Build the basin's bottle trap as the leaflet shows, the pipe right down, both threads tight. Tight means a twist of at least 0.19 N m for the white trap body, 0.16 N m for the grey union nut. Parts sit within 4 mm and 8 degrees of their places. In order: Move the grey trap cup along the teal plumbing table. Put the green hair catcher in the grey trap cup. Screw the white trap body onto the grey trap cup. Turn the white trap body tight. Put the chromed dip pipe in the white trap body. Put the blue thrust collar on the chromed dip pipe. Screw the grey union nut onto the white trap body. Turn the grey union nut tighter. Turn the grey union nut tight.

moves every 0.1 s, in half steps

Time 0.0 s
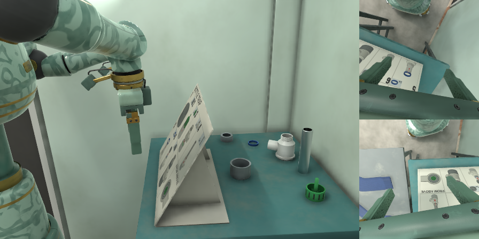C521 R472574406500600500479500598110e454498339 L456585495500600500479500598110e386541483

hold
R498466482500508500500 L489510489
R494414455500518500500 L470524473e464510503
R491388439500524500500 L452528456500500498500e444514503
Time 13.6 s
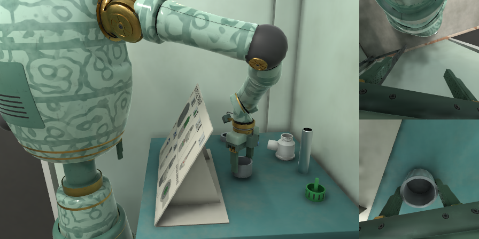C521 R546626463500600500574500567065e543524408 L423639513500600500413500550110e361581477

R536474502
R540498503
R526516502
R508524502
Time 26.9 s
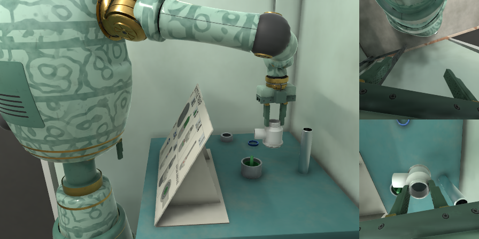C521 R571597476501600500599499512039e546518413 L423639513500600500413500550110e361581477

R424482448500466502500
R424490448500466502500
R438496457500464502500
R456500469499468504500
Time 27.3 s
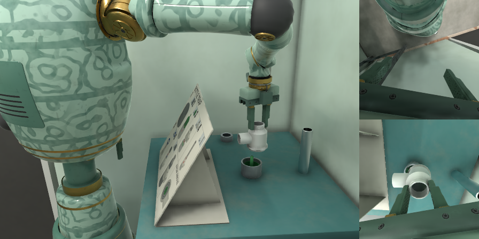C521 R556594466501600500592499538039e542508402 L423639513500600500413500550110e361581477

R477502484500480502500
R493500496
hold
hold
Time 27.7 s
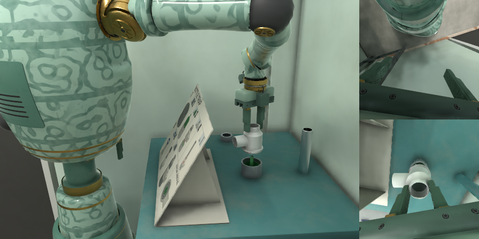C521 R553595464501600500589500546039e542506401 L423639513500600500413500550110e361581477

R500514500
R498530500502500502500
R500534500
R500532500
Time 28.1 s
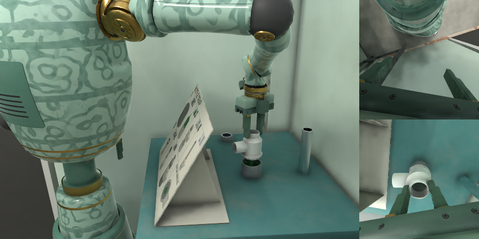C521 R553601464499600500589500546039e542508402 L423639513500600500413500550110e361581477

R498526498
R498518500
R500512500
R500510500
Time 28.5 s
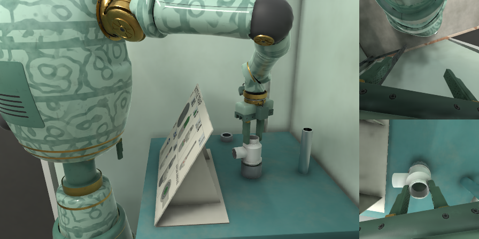C521 R553605464500600501589500546039e543511403 L423639513500600500413500550110e361581477

R500512500
R500516500498508500500
R500518498500544500500
R502518498500582500500
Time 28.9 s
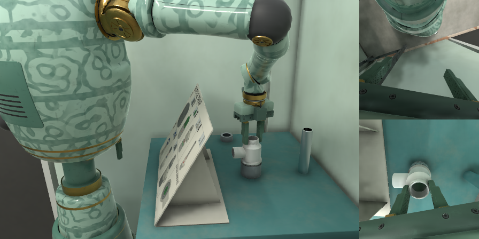C521 R553606464500600501597500524039e543511404 L423639513500600500413500550110e361581477

R502518498500600500500
R500514498498602500500
R500514498498604500500
R500514498500604500500
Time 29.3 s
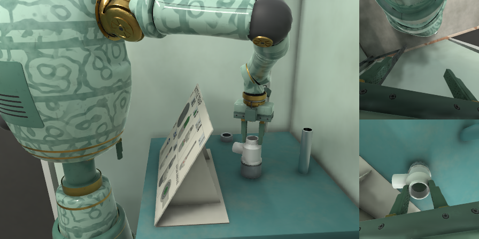C521 R553606464501600501586500448039e543512404 L423639513500600500413500550110e361581477

R500514498500602500500
R500514498498602502500
R500514498498602502500
R500514498500604500500
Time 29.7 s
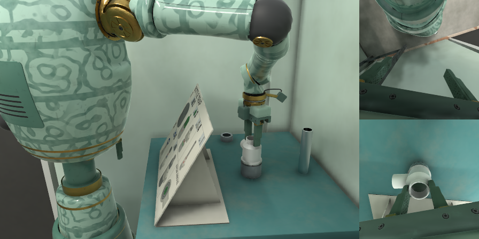C521 R553606464501600500524500403039e543512404 L423639513500600500413500550110e361581477

R500514498500604500500
R500512498500602502500
R500512498500602502500
R500512498498604502500
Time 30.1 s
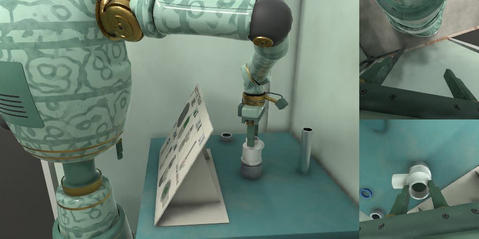C521 R553606464501600500448501414039e543512404 L423639513500600500413500550110e361581477

R500512498498604502500
R500512498500602500500
R500512498500602500500
R500512498500596502500
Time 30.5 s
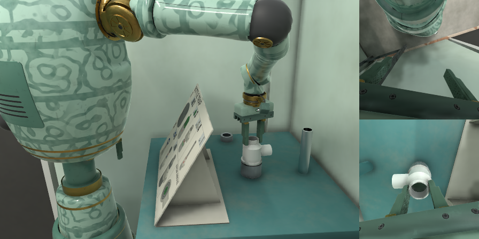C521 R553606464501600500406501467039e543512404 L423639513500600500413500550110e361581477

R500512498500558502500
R500512498500520500500
hold
hold
R500504498
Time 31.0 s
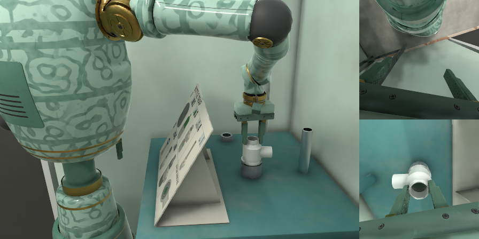C521 R553606464500600500400500492039e543512404 L423639513500600500413500550110e361581477

R500500498500500500523
hold
R498498500
R498498500
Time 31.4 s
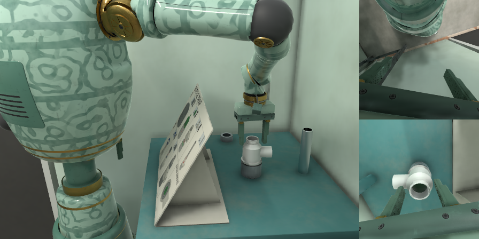C521 R553606464500600500400500492062e543512404 L423639513500600500413500550110e361581477

R500498500500492500500
R500500500500454502500
R500500500500414500500
R500500500500398500500
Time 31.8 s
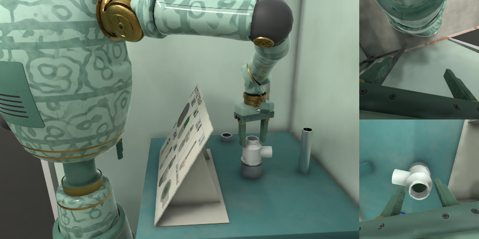C521 R553606464500600500409500459062e543512404 L423639513500600500413500550110e361581477

R500500500500394500500
R500500500500394500500
R500500500500394500500
R500500500502394500500
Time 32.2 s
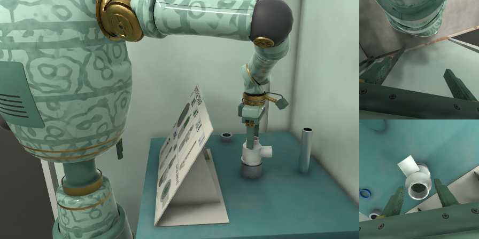C521 R553606463500600500458500409062e543512404 L423639513500600500413500550110e361581477

R500500500502394500500
R500500500500394500500
R500500500500394500500
R500500500500394500500
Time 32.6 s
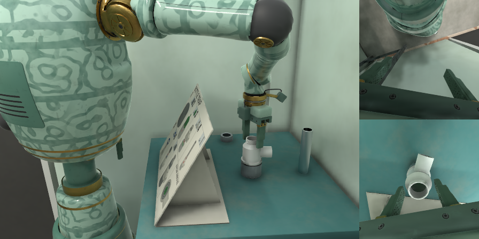C521 R553606464500600500548500412062e543512404 L423639513500600500413500550110e361581477

R500500500500394500500
R498500500500394500500
R500500500500394500500
R500498500500394502500
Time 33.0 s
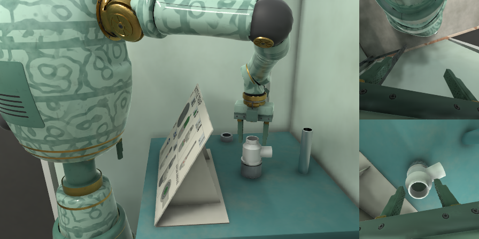C521 R553606464501600500597499474062e543512404 L423639513500600500413500550110e361581477

R500500500502392502500
R500500500502394500500
R500500500500394500500
R500498500500394500500
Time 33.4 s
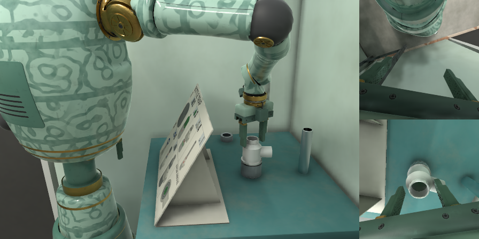C521 R553606463500600500584500553062e543512404 L423639513500600500413500550110e361581477

R500500500500394500500
R500500500500394500500
R500500500500394502500
R500500500500394502500
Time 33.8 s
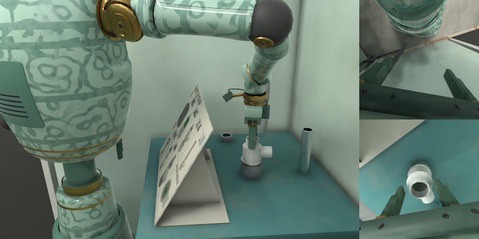C521 R553606463500600500519500598062e543512404 L423639513500600500413500550110e361581477

R500500502502392500500
R500500500502394500500
R498498500500402500500
R498498500500438500500
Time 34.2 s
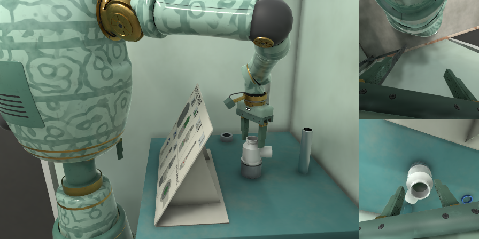C521 R553606464500600500442500582062e543512404 L423639513500600500413500550110e361581477

R500500500
hold
hold
R500498500
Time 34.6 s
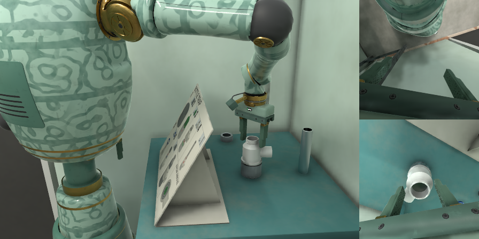C521 R553606464500600500435500576062e543512404 L423639513500600500413500550110e361581477

R500496500500500500460
R500496500500500500460
R500498500500500500460
R500500500500500500461
R500502500
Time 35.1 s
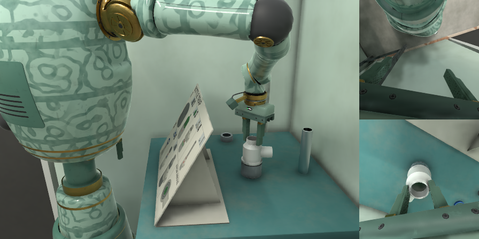C521 R553606464500600500435500576039e543511403 L423639513500600500413500550110e361581477

R500508500
R500514500500508500500
R500514500500546500500
R500514498500586500500
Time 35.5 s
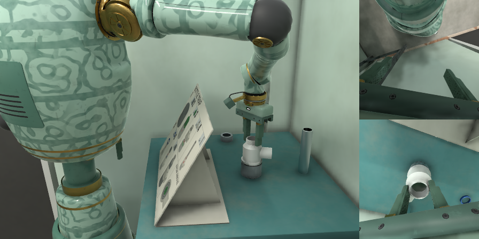C521 R553606464500600500456500590040e543512404 L423639513500600500413500550110e361581477

R500514498500604500500
R500512498500606502500
R500512498500608502500
R500512498498608500500
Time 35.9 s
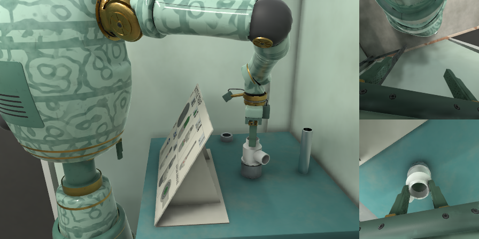C521 R553606464500600501535500594039e543512404 L423639513500600500413500550110e361581477

R498512498498606500500
R498510498500608500500
R498510498500608502500
R500510498500608502500
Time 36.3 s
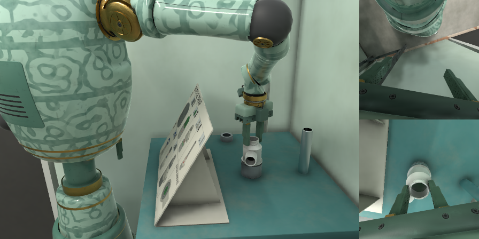C521 R553606464500600501592500539039e543512404 L423639513500600500413500550110e361581477

R498510498498608500500
R498510498498608500500
R498510498500608502500
R498510498500608502500
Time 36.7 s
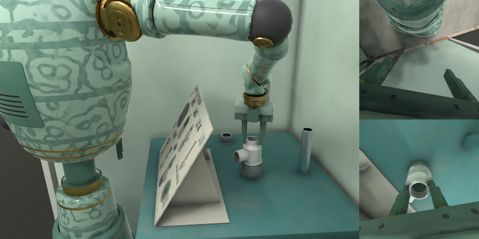C521 R553606464500600501591500458039e543512404 L423639513500600500413500550110e361581477

R498510498498608500500
R498508498498606502500
R498508498500608502500
R498508498498608500500
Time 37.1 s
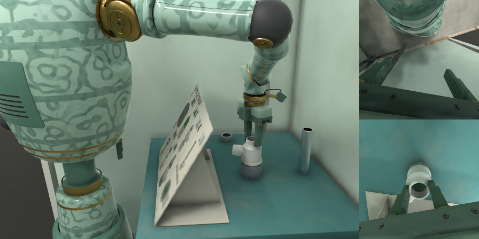C521 R553606464501600501531500405039e543512404 L423639513500600500413500550110e361581477

R498508498498608500500
R498508498500606502500
R498508498500608502500
R498508498498608502500
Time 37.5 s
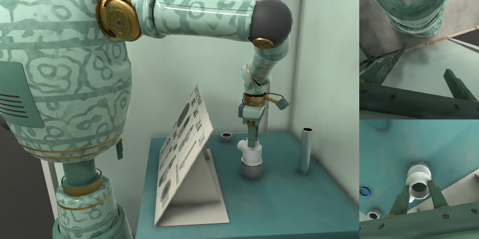C521 R553607464501600500452501412039e543512404 L423639513500600500413500550110e361581477

R498508500498608502500
R498508498500608500500
R498508498500608500500
R498506500498600502500
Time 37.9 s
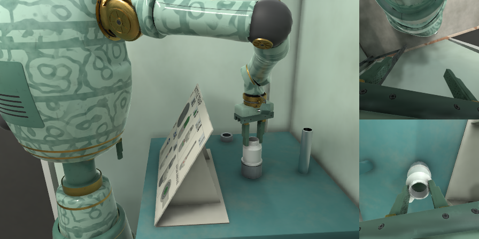C521 R553607464501600500403501474039e543512403 L423639513500600500413500550110e361581477

R498506500498562502500
R498506498500522502500
hold
hold
R498502498
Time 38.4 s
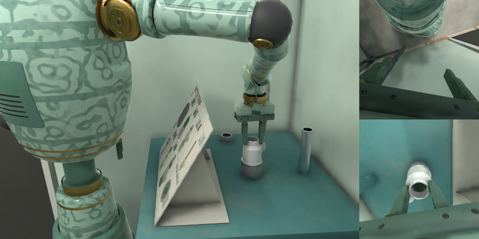C521 R553607464500600500400500492039e543513404 L423639513500600500413500550110e361581477

R498500498500500500523
hold
hold
R500498500
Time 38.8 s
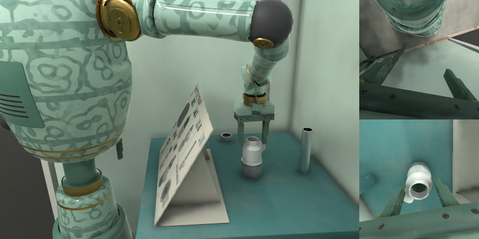C521 R553607463500600500400500492062e543512403 L423639513500600500413500550110e361581477

R500498502500494502500
R500500502500456502500
R500500500500418500500
R500500500500402500500
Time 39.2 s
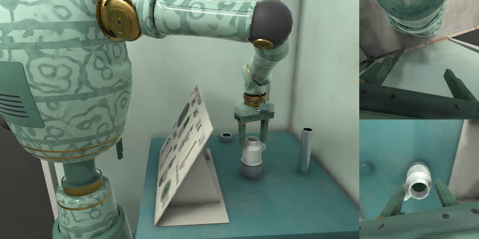C521 R553607464500600500408500461062e543512404 L423639513500600500413500550110e361581477

R500500500500400500500
R500500500500400500500
R500500500502400500500
R500500500502398500500
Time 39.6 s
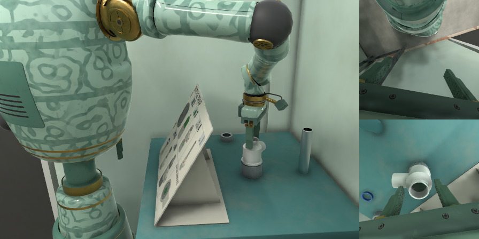C521 R553607464500600500461500408062e543512404 L423639513500600500413500550110e361581477

R500500500500398500500
R500500500500400500500
R500500500500400500500
R500498500500400500500
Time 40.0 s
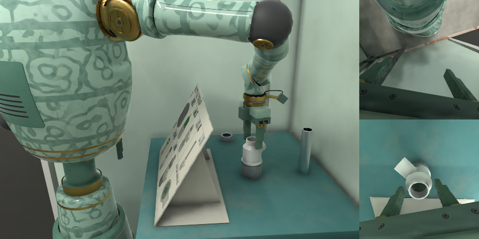C521 R553607464500600500537500407062e543513404 L423639513500600500413500550110e361581477

R498498500502400500500
R500500500502400500500
R500500500500400500500
R500500500500400500500
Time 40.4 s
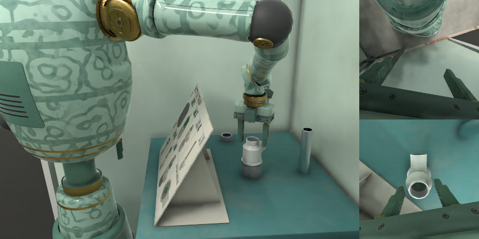C521 R553607463500600500592500460062e543512403 L423639513500600500413500550110e361581477

R500500500500398500500
R500500500500400500500
R500500500500400502500
R500500500500400502500
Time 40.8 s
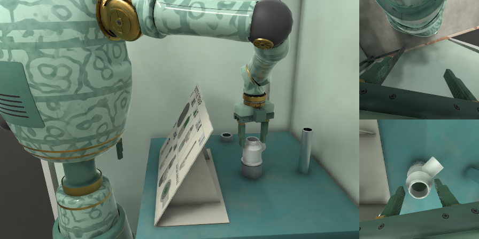C521 R553607463500600500593500536062e543512404 L423639513500600500413500550110e361581477

R500500502502400500500
R500498500502400500500
R500498500500398500500
R500500500500398500500
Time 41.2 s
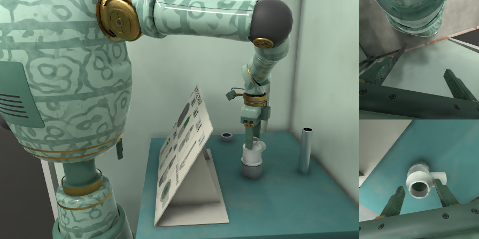C521 R553606464500600500541500591062e543512403 L423639513500600500413500550110e361581477

R500500500500400500500
R500500500500400500500
R500500500500400502500
R500500500500398502500
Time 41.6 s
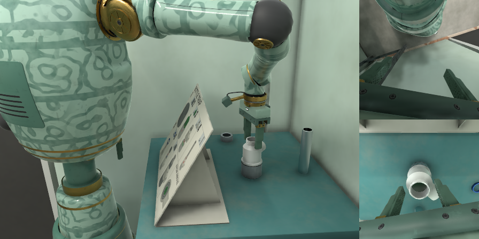C521 R553607464500600500466500594062e543512404 L423639513500600500413500550110e361581477

R500500500500406500500
R498500500500442500500
hold
R500498500500498500500
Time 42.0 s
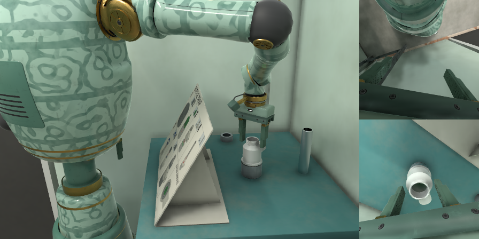C521 R553607463500600500428500570062e543512404 L423639513500600500413500550110e361581477

hold
R500500500
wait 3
R498500500
hold
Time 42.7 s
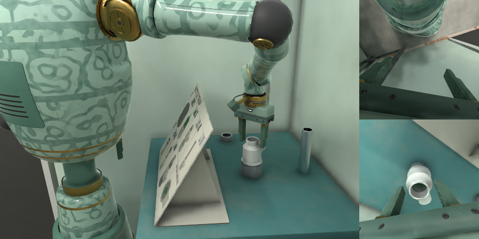C521 R553607464500600500428500570062e543512404 L423639513500600500413500550110e361581477

hold
R500500500
hold
R500500500500500500460
R500500500500500500460
R500500500500500500460
